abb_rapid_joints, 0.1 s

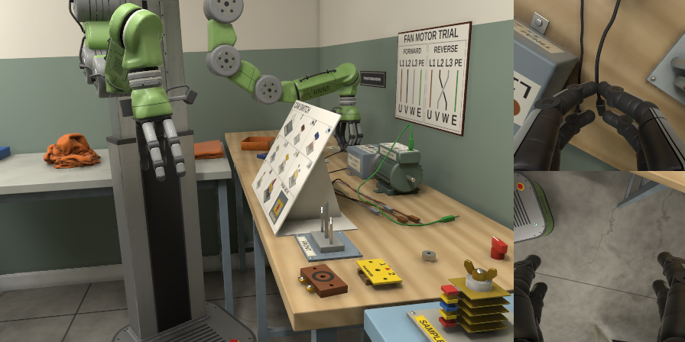R joints 10 -2 70 45 131 140 129, 554 -258 195, 8 6 -100, 98 -20 7, 126, tips 18 -74 147, 18 74 147, -18 74 147, -18 -74 147. L joints 70 -3 46 59 53 -131 -19, 250 594 70, 6 -6 -100, -100 -4 -6, 0, tips 19 4 149, 18 -9 149, -18 -12 146, -18 12 146. Torso joints 822. Base. Camera 1321 -586 381, -79 57 -24, 59 81 -4
T_ROB_R: MoveAbsJ [9.6,-2.2,69.9,45.2,130.5,139.6,129.4], vmax, fine, tool0;
T_ROB_R: g_MoveTo 126.1;
T_ROB_R: Set_thumb [18.4,-73.9,146.7];
T_ROB_R: Set_index [18.4,73.7,146.7];
T_ROB_R: Set_middle [-18.4,73.7,146.7];
T_ROB_R: Set_ring [-18.4,-73.7,146.7];
T_ROB_L: MoveAbsJ [69.7,-3.0,45.9,59.4,52.6,-131.1,-18.7], vmax, fine, tool0;
T_ROB_L: g_MoveTo 0.0;
T_ROB_L: Set_thumb [18.7,4.4,148.7];
T_ROB_L: Set_index [18.4,-9.4,148.9];
T_ROB_L: Set_middle [-18.4,-12.3,146.1];
T_ROB_L: Set_ring [-18.4,11.9,146.0];
Set_torso [822.4];
Set_base [0.0,0.0,0.0];

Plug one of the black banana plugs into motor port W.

T_ROB_R: MoveAbsJ [9.5,-2.1,69.8,45.2,130.6,139.6,129.5], vmax, fine, tool0;
T_ROB_R: Set_ring [-18.4,-73.6,146.7];
T_ROB_L: MoveAbsJ [71.1,-8.9,61.9,51.8,72.2,-143.9,-0.2], vmax, fine, tool0;
T_ROB_L: g_MoveTo 0.2;
T_ROB_L: Set_thumb [18.7,-34.6,118.7];
T_ROB_L: Set_index [18.4,41.6,103.9];
T_ROB_L: Set_middle [-18.4,34.7,110.1];
T_ROB_L: Set_ring [-18.4,-34.1,110.0];
Set_base [-0.1,0.0,0.0];
